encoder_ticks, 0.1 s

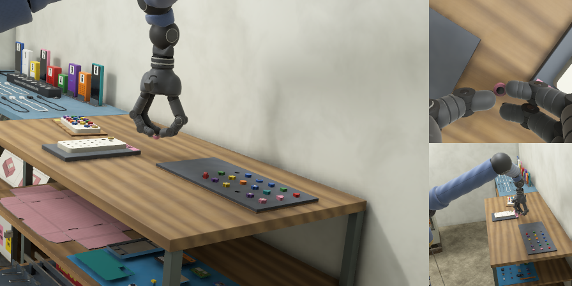R joints -26 119 6 103 -62 20 60, 627 -689 64, 0 -1 -100, 56 83 0, 7, tips 0 -17 158, 15 15 160, -15 10 159. Torso joints 614. Base. Camera -1001 -502 429, 95 -20 -22, -18 -98 9
1754,3408,2118,3215,1340,2277,2733,7,0,-17,158,15,15,160,-15,10,159,614,0,0,2048

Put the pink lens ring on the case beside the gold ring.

1693,3441,2179,3223,1364,2284,2791,4,0,-15,157,15,12,159,-15,10,159,614,0,0,2048
